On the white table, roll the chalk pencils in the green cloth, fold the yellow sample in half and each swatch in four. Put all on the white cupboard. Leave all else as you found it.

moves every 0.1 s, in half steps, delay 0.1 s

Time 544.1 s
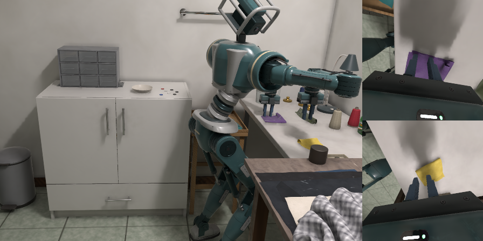C520 R657635630501600500600499508021e658573556 L634663720500600500600500507026e593587779

L509502525
L514502533
L517502540
L520502546
L522502550
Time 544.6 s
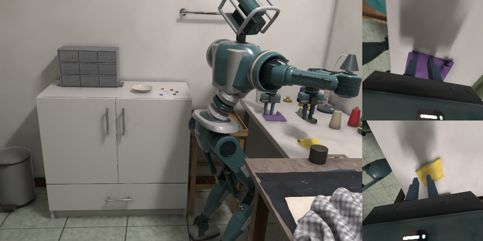C520 R657635630501600500600499508021e658573556 L637663728500600500600500507026e590586781

L522502552
L522502548
L522502546502500498500e496490502
L523502542
L525502541
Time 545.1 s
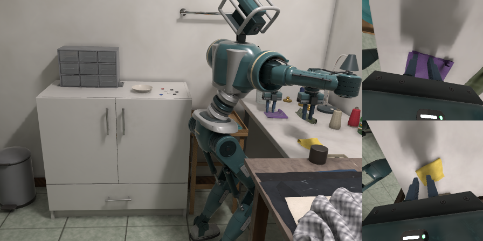C520 R657635630501600500600499508021e658573556 L643663741500600500600500507026e587584783

L525502541
L527502543
L528502545
L528504545
L527504541
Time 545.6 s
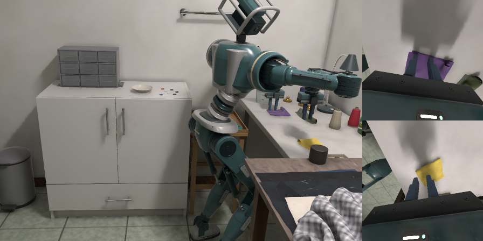C520 R657635630501600500600499508021e658573556 L650663752500600500600500507026e587583783

L527502537
L522504534
L517504528
L512502519
L509504511
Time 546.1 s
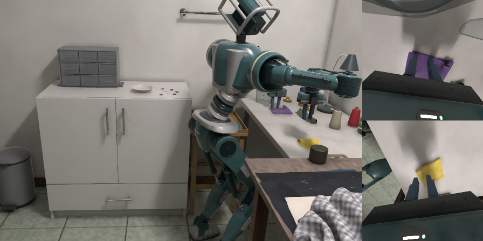C520 R657635630501600500600499508021e658573556 L656663761500600500600500507026e589583782

L505504505
hold
hold
L498490498
L498476498
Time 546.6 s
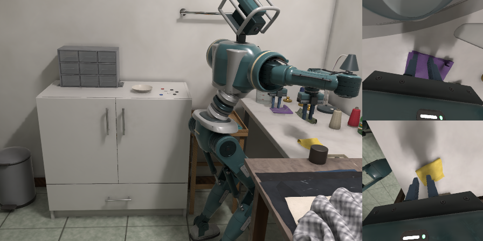C520 R657635630501600500600499508021e658573556 L657663762500600500600500507026e589584781

L498462496
L494454497500498500500
L483456496
L473462495500496500500
L457464493
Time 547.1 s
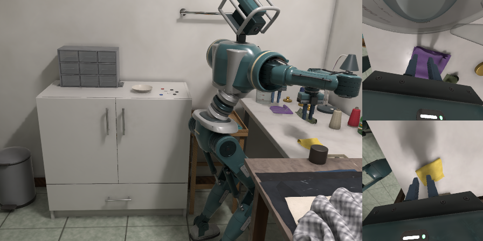C520 R657635630501600500600499508021e658573556 L654652761500600500600500508026e586579783

L443464491500496500500
L433466492500494500500
L427470493500494502500e437482516
L424478491500496502500e435486512
L424488491498496500500e431492510
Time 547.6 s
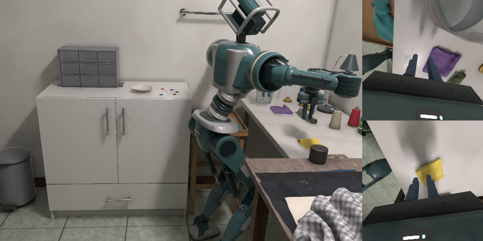C520 R657635630501600500600499508021e658573556 L637643759501600501599499513026e571575788

L421498495498494500500
L417506500500494502497
L412514502500494502500
L406518503498494500500
L410520505500492500500
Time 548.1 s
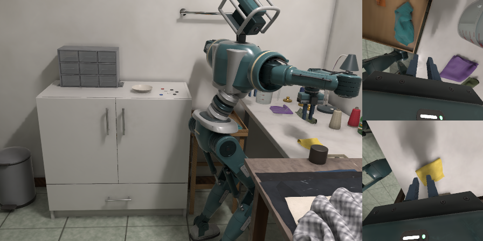C520 R657635630501600500600499508021e658573556 L614644759501600500598499518023e550575789

L420518504500492502500
L440516503500494502500
L460510503500494500500
L480506502
hold
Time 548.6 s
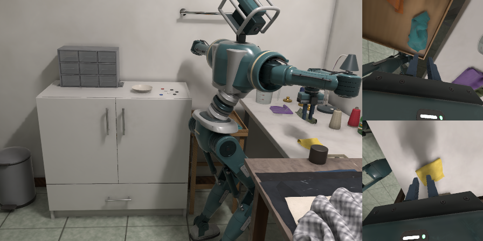C520 R657635630501600500600499508021e658573555 L597648760501600500597499525023e529575784

L500500500
hold
L500500502
L493506509
L486514518
L474522531
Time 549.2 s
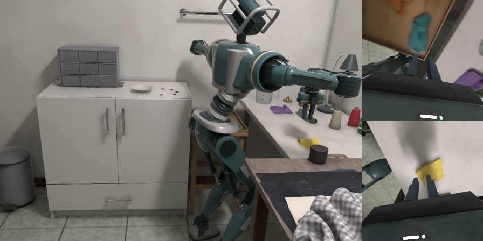C520 R657635630501600500600499508021e658573556 L596649761501600500597499524023e527575783

L465532542
L460538551
L458542555e466498484
L464544555e476500489
L470544550e487500493
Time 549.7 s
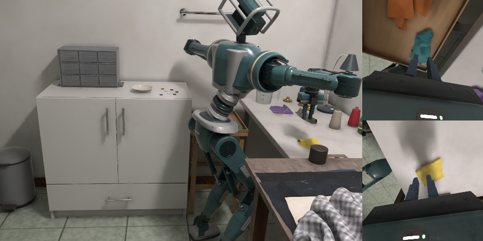C520 R657635630501600500600499508021e658573556 L586659774500600500597500525023e518574779

L475544547e498498500
L479546545e507500505
L481550545e513502510
L481554547e522504512
L483554546e526506513
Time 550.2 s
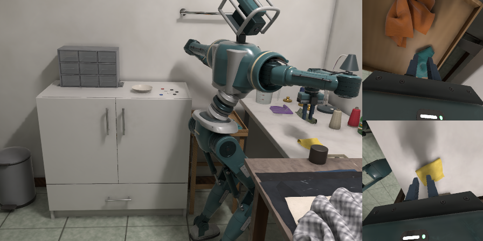C520 R657635630501600500600499508021e658573555 L580672787500600500597500524023e518574779

L485552544e530508515
L489548540e530508513
L490540533502500500500
L493530523
L496520515
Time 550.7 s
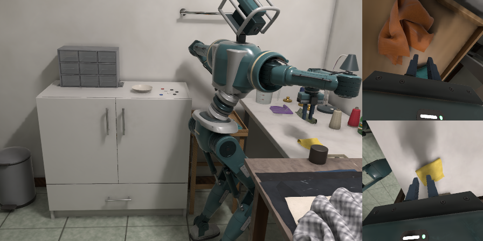C520 R657635630501600500600499508021e658573555 L576685797501600500597499525023e526576783

L499508508
hold
hold
L500508498500508502500
L500518498498518502500
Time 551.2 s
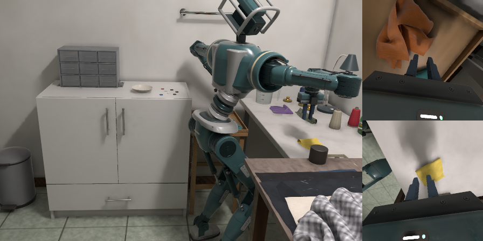C520 R657635630501600500600499508021e658573556 L576687799500600500597500524023e528577784

L500526498498522504500
L502532498500522504500
L502534498500522502500
L500530500498520502500
L500522500
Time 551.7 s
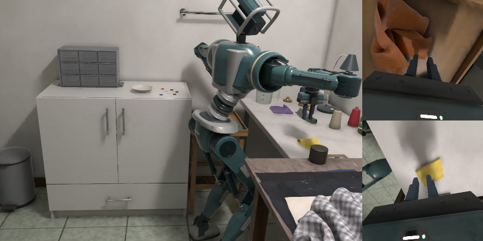C520 R657635630501600500600499508021e658573556 L576695798497600500600503504023e535579786

L500516500500504500500
L500512500
L500510500
hold
hold
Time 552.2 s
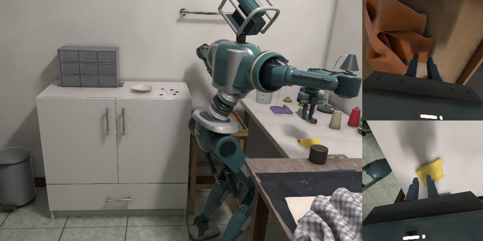C520 R657635630501600500600499508021e658573556 L576699798497600500600503500023e538581787

hold
L500506500
L500508500
hold
hold
L498508500500500500495
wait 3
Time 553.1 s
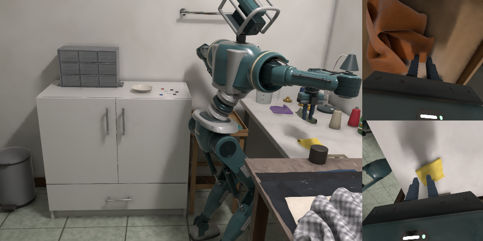C520 R657635630501600500600499508021e658573556 L576699798496600500600504500019e539582787

L500508500500500500494
hold
hold
hold
L500508500500500498494
hold
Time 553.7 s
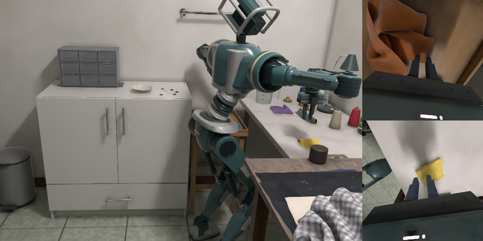C520 R657635630501600500600499508021e658573556 L576699798496600500600504500016e539582787

L498508498500500500496
hold
L498508498498500500497
hold
hold
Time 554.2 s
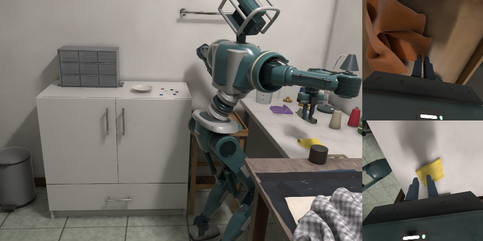C520 R657635630501600500600499508021e658573556 L576699799497600500600503500006e539582787

L498510496500500500497
hold
hold
hold
L498508496498500500497
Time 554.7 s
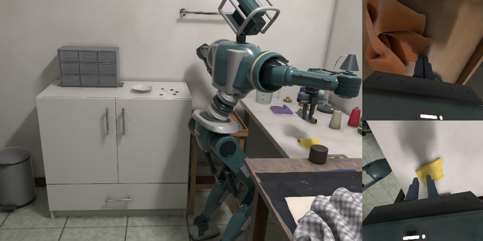C520 R657635630501600500600499508021e658573556 L576699799497600501600503500001e539582787

hold
hold
hold
L496494497500498498500
L496476497
L496452498500500496500
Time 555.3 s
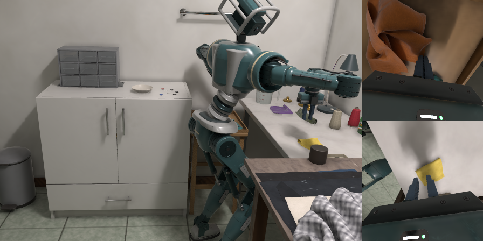C520 R657635630501600500600499508021e658573555 L576698798498600500600502500001e537581787

L496438497500500496500
L495438495500500496500
L498442496
L498442496
L500438496
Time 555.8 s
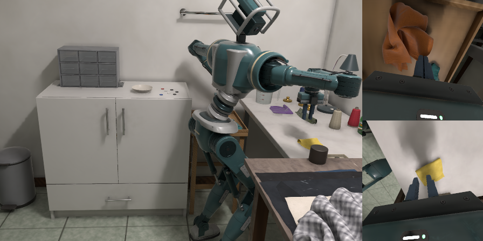C520 R657635630501600500600499508021e658573556 L575683797501600500600499500001e524575782

L497438494
L497438494
L499436494
L499436494
L499436494
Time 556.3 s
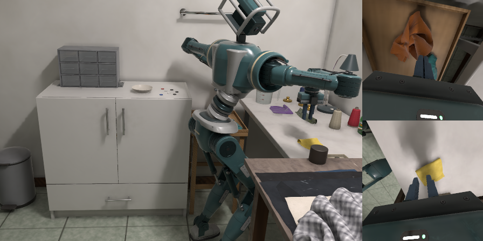C520 R657635630501600500600499508021e658573556 L574665796501600500600499500001e514571776

L501434492e476500481
L505430489e476500481
L507426487500498500500e482498484
L508420483e484500486
L514414478500498500500e489502489
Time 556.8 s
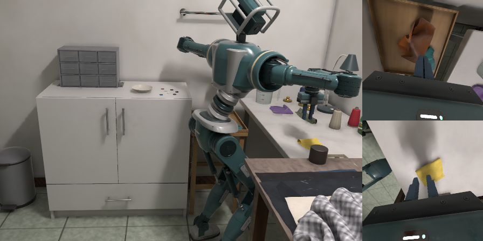C520 R657635630501600500600499508021e658573556 L575646793501600500600499501001e506569771

L515414476e493502495
L516416478500498502500e500502502
L516426480e505506507
L514438480498498500500
L510454487498498500500
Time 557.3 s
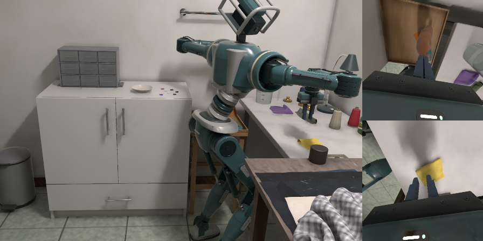C520 R657635630501600500600499508021e658573556 L578623787500600501600500502001e505570770

L507472491
L503486496500498500500
hold
hold
hold
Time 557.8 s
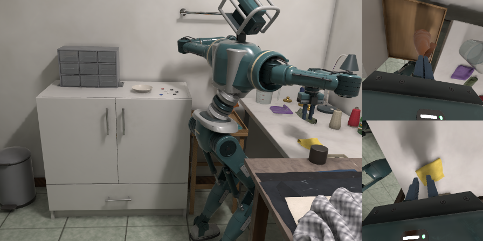C520 R657635630501600500600499508021e658573556 L580616785500600500600500504001e507571771

hold
hold
L502502502
hold
hold
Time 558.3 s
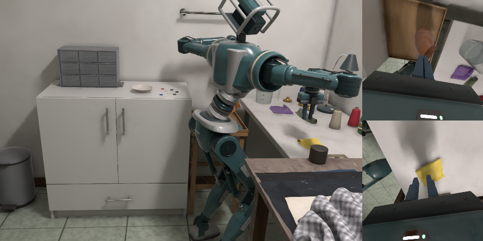C520 R657635630501600500600499508021e658573556 L580616785500600500600500504001e507571771

hold
hold
hold
hold
hold
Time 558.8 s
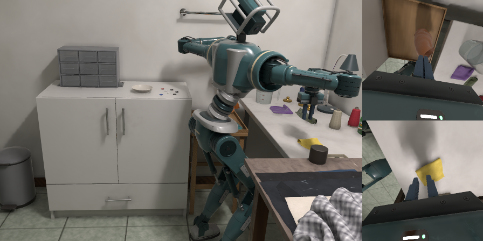C520 R657635630501600500600499508021e658573556 L580616785500600500600500504001e507571771

hold
hold
hold
hold
hold
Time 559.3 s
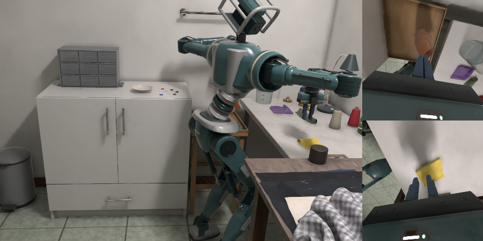C520 R657635630501600500600499508021e658573556 L580616785500600500600500504001e507571771

hold
hold
hold
hold
hold
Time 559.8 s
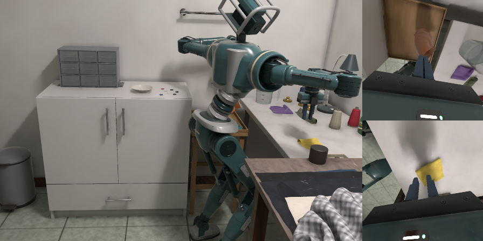C520 R657635630501600500600499508021e658573556 L580616785500600500600500504001e507571771

hold
L505490495498508496500
L515478488497514492500
L526464479497516492500
L535452470495516493500
L544442465495516493500
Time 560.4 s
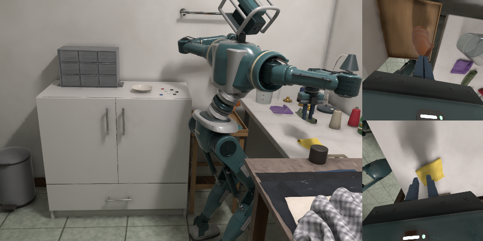C520 R657635630501600500600499508021e658573556 L583612782504600498600496496001e508571772

L550436460495516493500
L553434455495516495500
L553438453495516493500
L551446454495516493500
L549456454497518492500
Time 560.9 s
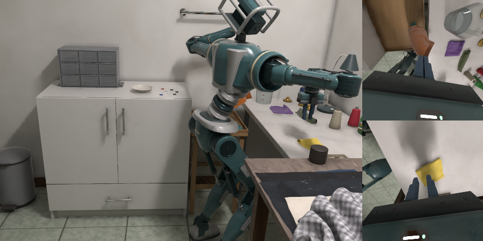C520 R657635630501600500600499508021e658573556 L596595771511599493597488481001e523571782

L545466454500520496500
L541472457500522498500
R501498506508502501500 L543474455500524500500
R501496512518502502500 L543476453502524500500
R502494516523502503500 L542478449502524500500
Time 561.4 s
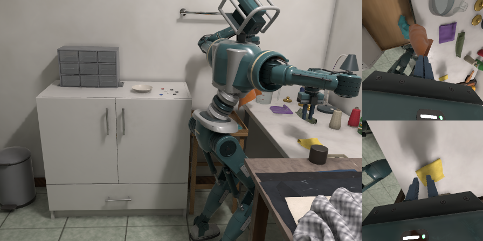C520 R657635631501600502600499507021e658573555 L609585759512599490591485462001e543570788

R502492520524502501500 L540480447502524500500
R505488524524500501500 L542482449502524500500e572480499
R505486528522500501503 L542484451502524500500e566472494
R506486532522502501500 L543486453502524498500e557470491
R506486534522502501500 L541490455502524498500e551466488
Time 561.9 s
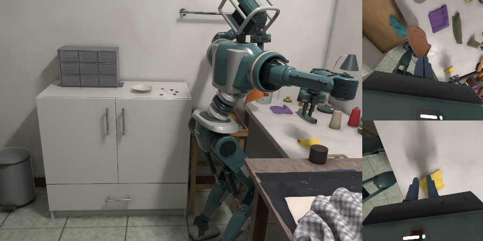C520 R658632636499597524600499506021e652574549 L620579745509599490580486442001e564565788

R504488532522502501500 L539492457502524500500e549468486
R504488532524502501500 L540494461502524500500e548472484
R504490532525502503500 L540498465502522500500e546470480
R502494532522502501500 L540500467504520502500e546470478
R500498530520500500500 L542502467506520501500e550474476
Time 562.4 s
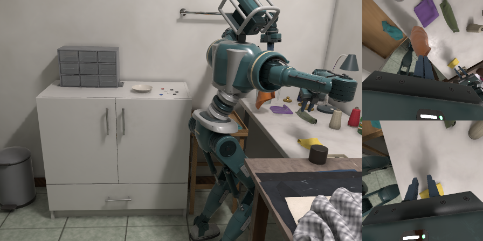C520 R659629645499590545600500504024e650575547 L631577733507599490565488425001e578556784

R500500530518500500500 L545502469504520502500e549476474
R502504532516502502500 L545502469504520502500e545474472
R500508536516502502500 L545502470504518502500e545478470
R499510538516502500500 L543502473504518502500e545486470
R499510538516502500500 L539502475506520501500e539482469
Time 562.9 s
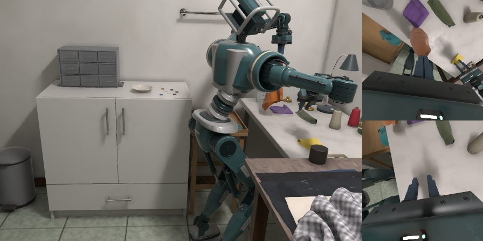C520 R659629655499581559600500502024e651577548 L644578724503600494550493414001e592549777

R499512538516502500500 L534502480506520501500e531476470
R500514536516502500500 L530502482504520502500e525482475
R500514536516502500500 L523504489504520502500
R500514536516502500500 L517506494504518502500
R498512532516502500500 L512512497502510500500
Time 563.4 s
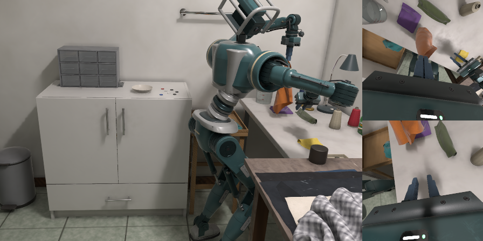C520 R659633665500571571600500501024e655581552 L652578719500600498533498405001e600545769

R499510528516502500500 L506522499
R501508526516502500500 L502532502
R501508522516502500500 L504538502500500500500
R500506516516502500500 L502534500
R499502510514502500500 L502526500
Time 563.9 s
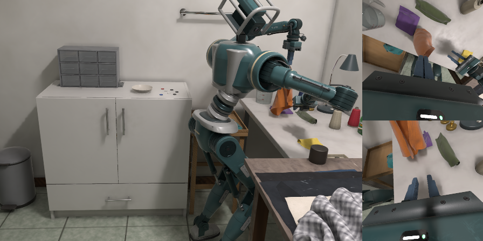C520 R659636673501559581600500499024e657587555 L655585719500600499528499404001e602548769

R500498504510500499500 L500512500
R500498500504500500500 L500504500
hold
R500500500
hold
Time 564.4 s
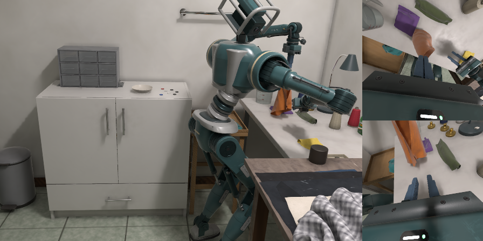C520 R659636674501553585600500498024e656589555 L655589719500600499528499404001e602550770

hold
hold
hold
hold
hold
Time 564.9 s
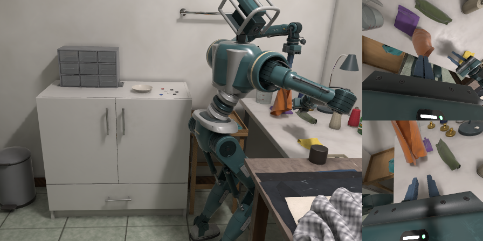C520 R659636674501553585600500498024e656589555 L655589719500600499528499404001e602550770

hold
hold
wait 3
R499502506
R496504515
R493508523e513516523
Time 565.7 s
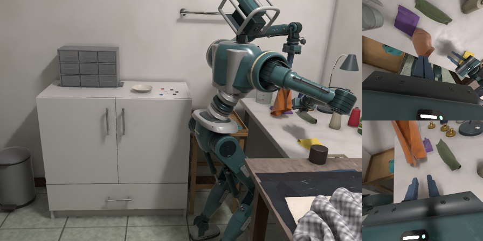C520 R659636675501553585600500498024e656589555 L655589719500600499528499404001e602550770

R490510531e515522528
R488512536e516528534
R486512538
R486512538
R490510535
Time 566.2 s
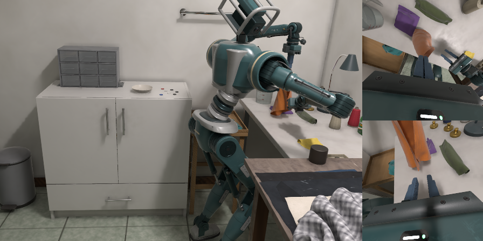C520 R656639684501553585600500498024e660596563 L655589719500600499528499404001e602550770

R493508525
R494504517
R497502508
hold
hold
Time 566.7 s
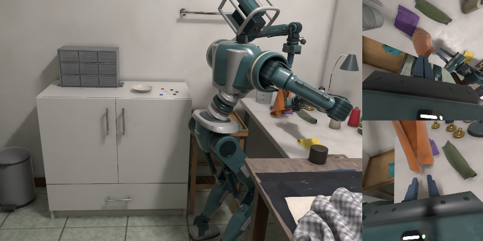C520 R654641690501553585600500498024e662601569 L655589719500600499528499404001e602550770

hold
R499502506
R499506512
R499510522
R499512528
R498512530
R497512529
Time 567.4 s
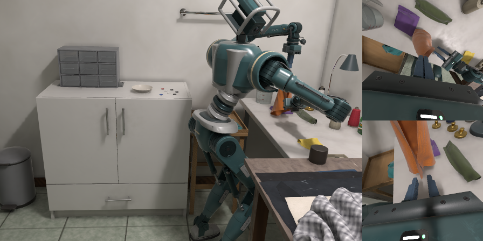C520 R654643694501553585600500498024e663604574 L655589719500600499528499404001e602550770

R499510524
R500506516
R501502508
hold
hold
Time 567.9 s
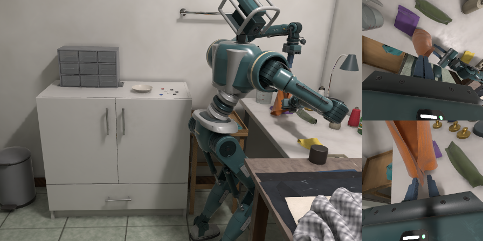C520 R654645699501553585600500498024e664608579 L655589719500600499528499404001e602550770

R500500498500500500494
hold
R500498498500500500493
R500498498500500500496
hold
hold
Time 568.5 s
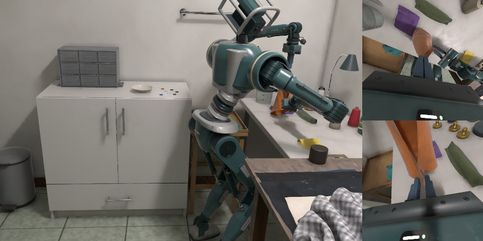C520 R654645699501553585600500498014e664607579 L655589719500600499528499404001e602550770

R500500500500500500495
hold
R500500500500500500497
hold
R500500500500500500497
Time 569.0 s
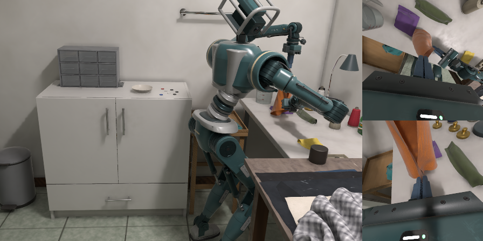C520 R654644699501553585600500498002e664607579 L655589719500600499528499404001e602550770

hold
hold
hold
R499498492492500499500 L498500500500488500500
R498492486484498500500 L498502500500476500500
R499482478482498500500 L496502500500472500500
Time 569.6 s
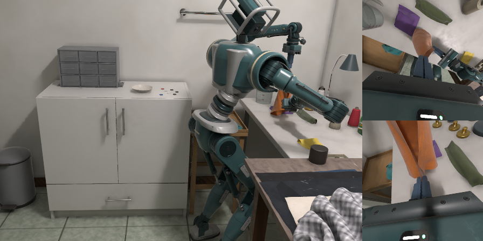C520 R654644698502555583600500498002e664606579 L655589719500600499532499405001e602550770

R498476470482498500500 L494502503500470500500
R496470466482496500500 L490502503500470500500
R496466466482496500500 L490504503500470500500
R498464464480498500500 L490506503500470500500e490490503
R496464466480498500500 L490506503500470500500
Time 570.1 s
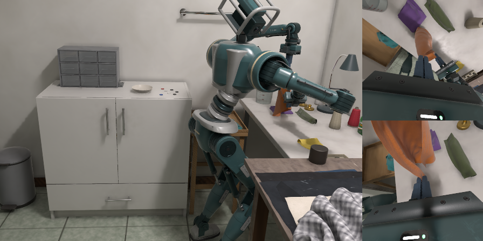C520 R653637690499568573600500501002e668595577 L653590719501600500557499418001e600549771

R496466468480498498500 L492504503500472500500
R496468470476498499500 L493504505500472502500
R494466470474496499500 L491504505500470500500
R492462469474496499500e512448513 L488506503500470500500
R492460469476498499500 L488506503500470500500
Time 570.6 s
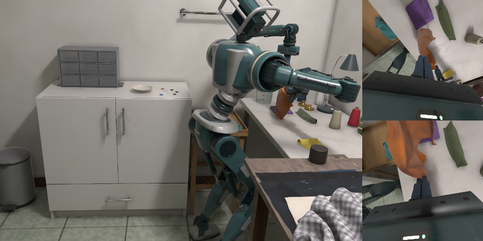C520 R652628682498582557600500503002e671583578 L650591720500600500578500437001e598548772

R492462471476498499500 L490506503500472500500
R493460475476498499500 L491508505500472500500
R493460477474498499500 L489508505500470500500
R491456479476498499500 L486508504500470500500
R489452479476498499500 L484508502500470500500
